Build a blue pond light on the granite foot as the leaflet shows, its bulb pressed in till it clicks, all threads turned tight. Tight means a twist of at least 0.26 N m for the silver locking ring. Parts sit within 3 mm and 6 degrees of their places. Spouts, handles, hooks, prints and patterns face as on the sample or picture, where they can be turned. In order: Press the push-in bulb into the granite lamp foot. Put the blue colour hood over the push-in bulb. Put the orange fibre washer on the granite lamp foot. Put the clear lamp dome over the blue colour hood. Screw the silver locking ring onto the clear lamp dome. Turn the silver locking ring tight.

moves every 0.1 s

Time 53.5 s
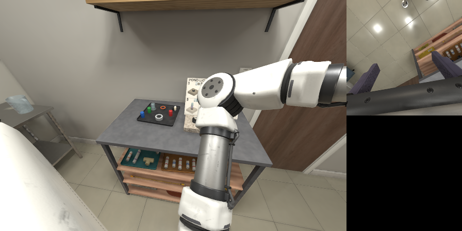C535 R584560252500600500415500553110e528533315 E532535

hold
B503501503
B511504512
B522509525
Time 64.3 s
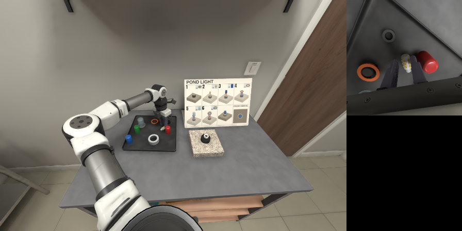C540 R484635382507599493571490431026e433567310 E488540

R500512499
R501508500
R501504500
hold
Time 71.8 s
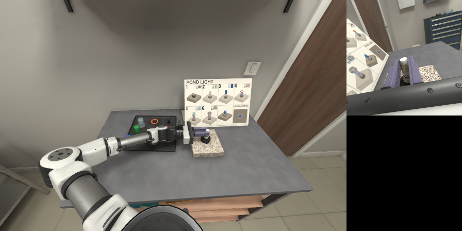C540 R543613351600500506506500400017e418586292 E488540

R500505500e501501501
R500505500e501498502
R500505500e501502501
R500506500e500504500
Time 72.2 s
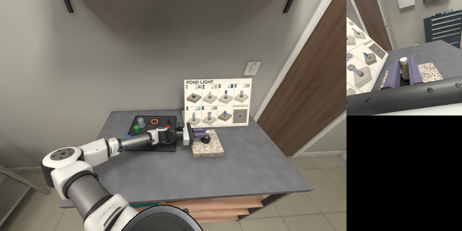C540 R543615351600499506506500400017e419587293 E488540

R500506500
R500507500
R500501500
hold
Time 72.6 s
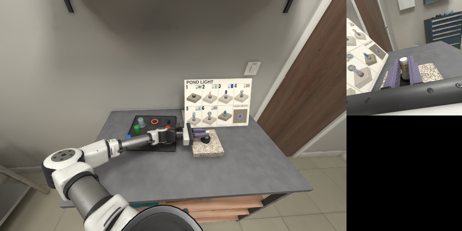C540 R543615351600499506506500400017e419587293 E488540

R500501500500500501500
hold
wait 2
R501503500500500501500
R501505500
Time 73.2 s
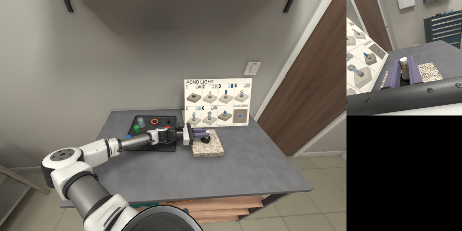C540 R543615351600499506506500400017e419587293 E488540

R500507500
R500508500
R500509500
hold
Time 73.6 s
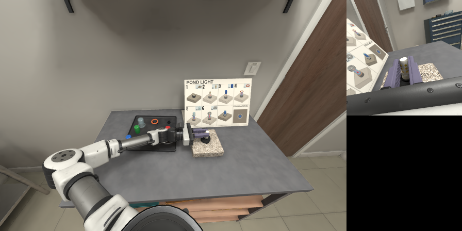C540 R543615351600498506506501400017e419588293 E488540

hold
R500511501499500504500
R500514501
R500517502498499505500
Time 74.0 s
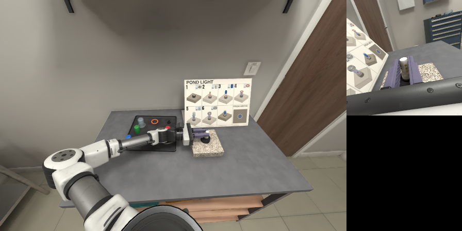C540 R543615351600498506506501400017e419588293 E488540

R500519502498499506500
hold
hold
R500514501499500505500
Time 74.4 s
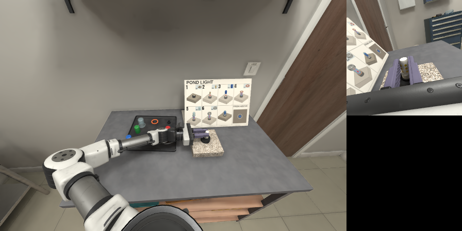C540 R543615351600499506506500400017e419588294 E488540

R500509501499500504500
R500504500499500502500
R501500500500500501500
hold
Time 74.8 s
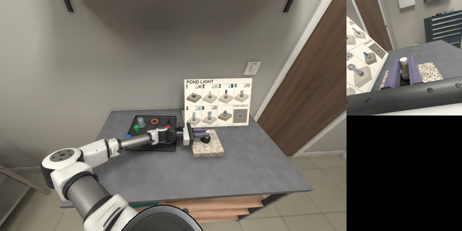C540 R543615351600500506506500400017e418587292 E488540

R500499500
hold
hold
R500500500500500500500
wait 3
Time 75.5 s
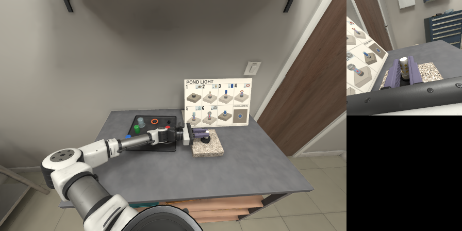C540 R543615351600500506506500400017e418587292 E488540

hold
hold
hold
hold
R500500500500500500523
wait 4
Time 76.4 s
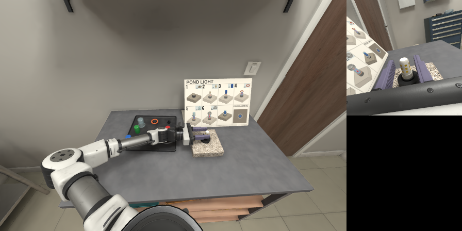C540 R543615351600500506506500400040e418587292 E488540

hold
R499499500
R497494500500500501500
R493487499500500502509
R483479499500500505500
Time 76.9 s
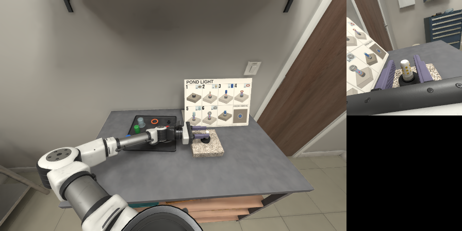C540 R542612350600501506506500400040e417584291 E488540

R471476500500501510500
R459486501499502517500e498429480
R450499502499502522500e505426479
R445506502499502525500e508438477
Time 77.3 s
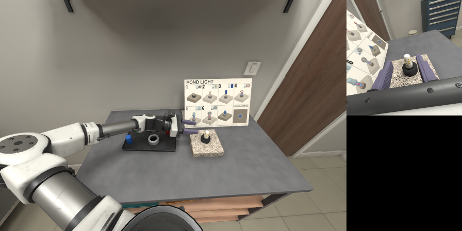C540 R525606351597524504504500400049e417557283 E488540

R444508502499502528500e509453478
R443508503499502529500e509463481
R442508503499502529500e509471486
R441509503500502529500e507479489
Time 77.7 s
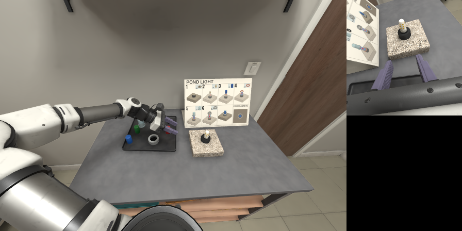C540 R500609352578562501502500400049e420539274 E488540

R441510503500503529500e506484491
R440510503500503530500e505489494
R440510503500502530500e503493496
R439511503501502529500e500498497
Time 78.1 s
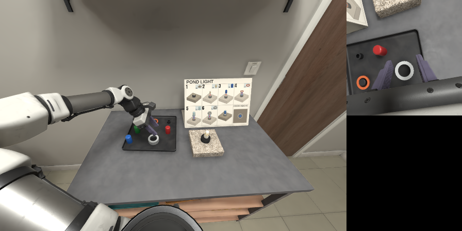C540 R474613353545590499498500400049e422534271 E488540

R439511503501502529500e497503499
R440512503501502527500e493510499
R443513503501502523500e489518499
R452515503501501516500e486526498
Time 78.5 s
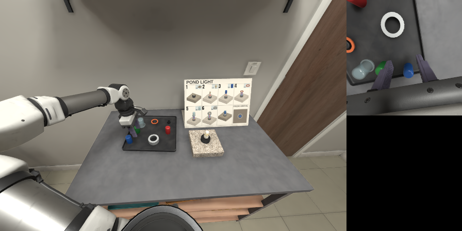C540 R448618354507600500495500400049e419538270 E488540

R464516502500500509500e485529498
R478513501e488525498
R490508501e492517499
R497504500
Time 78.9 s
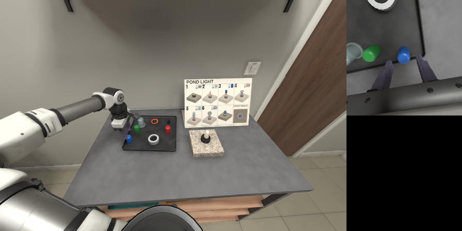C540 R437623354500600499495499400049e414548269 E488540

hold
R500501500
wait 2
R500501500
R500505500e498506500
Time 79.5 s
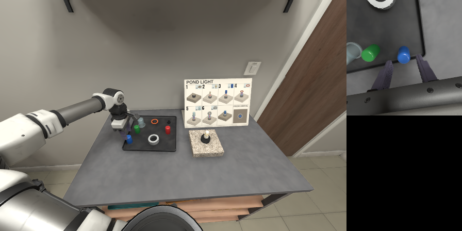C540 R437624354499600500495500400049e414549269 E488540

R500511501e495514501
R500518501e493521501
R500522501501500500500e494520501
R500519501
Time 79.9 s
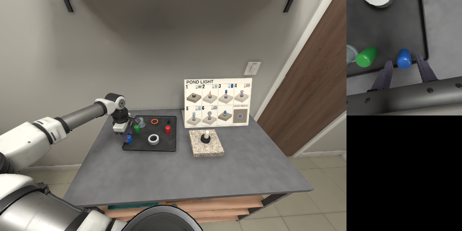C540 R437631354500600500495500400049e412556269 E488540

R500512501
R500506500
hold
hold
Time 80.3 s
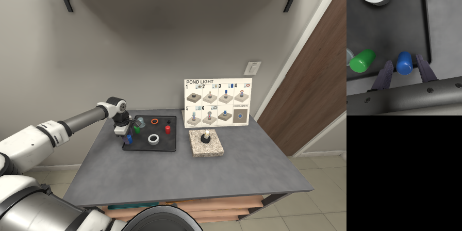C540 R437634355500600500495500400049e411558270 E488540

R500499500500500500480
hold
R500500500
hold
hold
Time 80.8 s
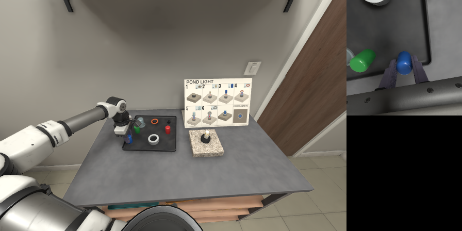C540 R437634355500600500495500400030e411558270 E488540

R500500500500501500497
hold
hold
R500500500500499500496
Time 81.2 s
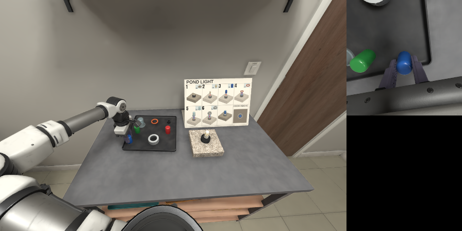C540 R437634355500600500494500400029e411558270 E488540

R500500500500499500509
hold
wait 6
R500501501
hold
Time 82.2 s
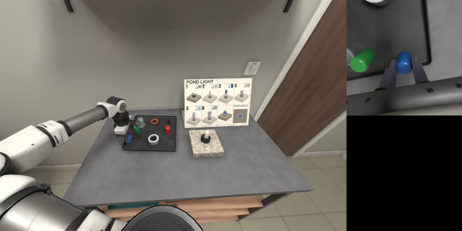C540 R437634355500600500495500400030e411558270 E488540

hold
hold
R499494500
R500486500
R500473500
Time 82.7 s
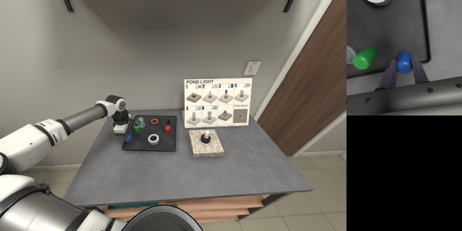C540 R437631355499600501495501400030e412556269 E488540

R502462499
R509456499e503488498
R519457499e502495502
R533468499e504496508
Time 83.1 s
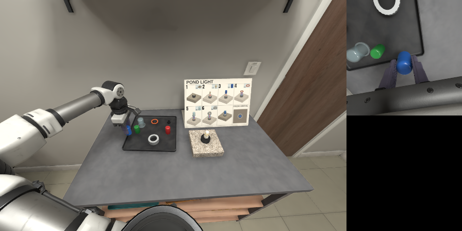C540 R441614355499600501495501400030e413551269 E488540

R544481498e504503515
R551491498e505504520
R552497498500501499500
R552498498
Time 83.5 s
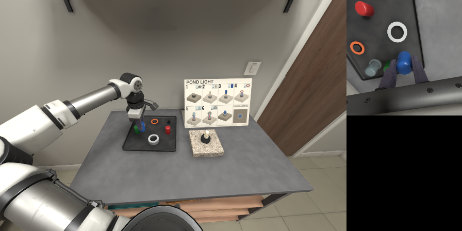C540 R462608354499600501495501400030e416551276 E488540

R553498498
R553498498e514501529
R552498498e514509532
R552498498e518505533
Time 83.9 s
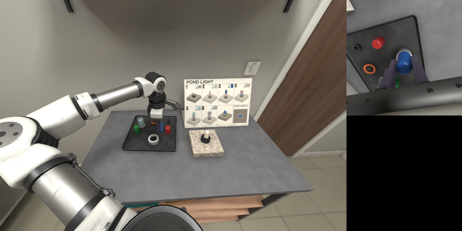C540 R485607353500600501494501400030e422551289 E488540

R552498498
R553497498
R553497498
R552498498e530502533
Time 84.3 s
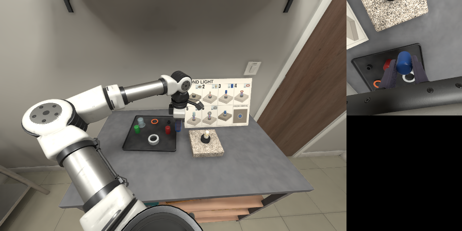C540 R508606352499600501494501400030e433549302 E488540

R552498498e530511534
R552499498e534507532
R551500498
R544501498
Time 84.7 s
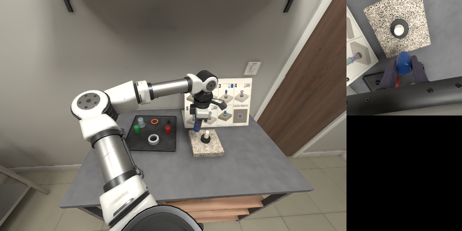C540 R530605351499600500494500400030e448551316 E488540

R535502499
R523502499
R512501499
R505500500
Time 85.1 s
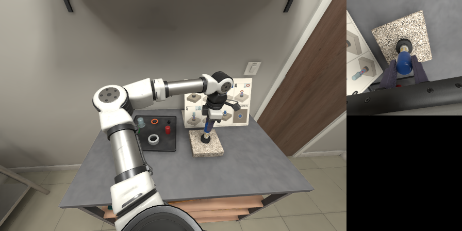C540 R541606351499600501494501400030e456550321 E488540

hold
hold
hold
R499506500
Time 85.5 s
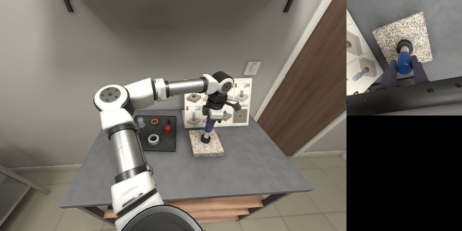C540 R542606351500600501494501400030e457550321 E488540

R500512500
R500518500
R500521500
R500518500
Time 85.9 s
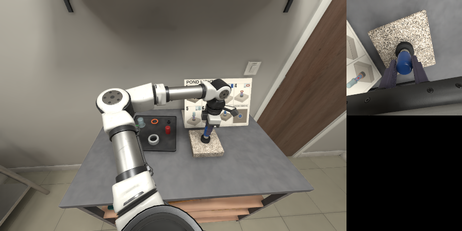C540 R542614351500600501494501400030e456553322 E488540

R500513500
R500510500
R500509500
R500505500
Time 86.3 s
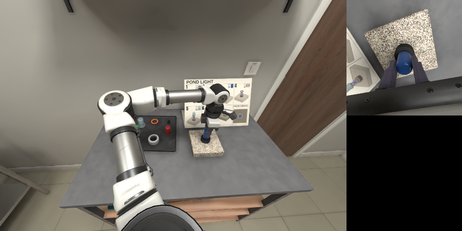C540 R542618351500600501494501400030e456556323 E488540

hold
hold
R500500500
hold
hold
hold
R500500500500500500519
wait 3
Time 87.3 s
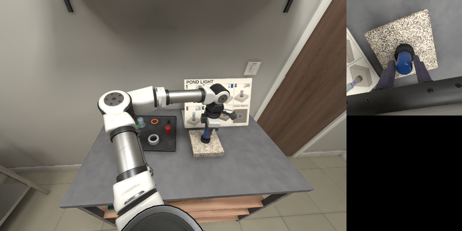C540 R542618351500600501494501400044e456555323 E488540

hold
hold
R500498500
R500494500
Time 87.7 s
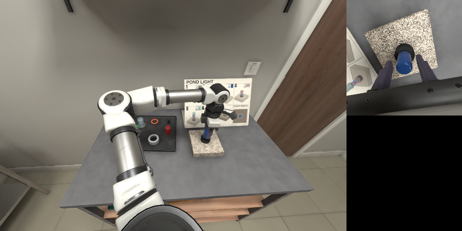C540 R542617351500600501494501400049e456555323 E488540

R498485501
R494473504
R485471509
R470482517
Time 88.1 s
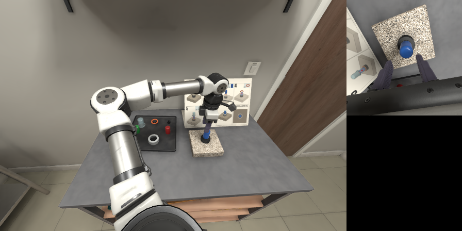C540 R537607354500600501494501400049e454551321 E488540

R459495524499500500517
R455504528
R455508527500500500500
R455509526
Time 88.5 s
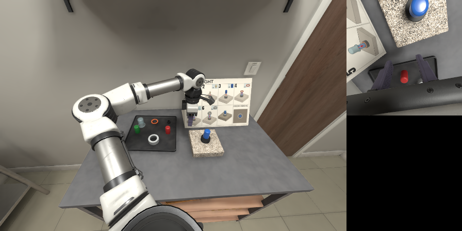C540 R517609365500600500494500400056e444554315 E488540

R455510526
R456511527
R456511527500499500500
R456511526
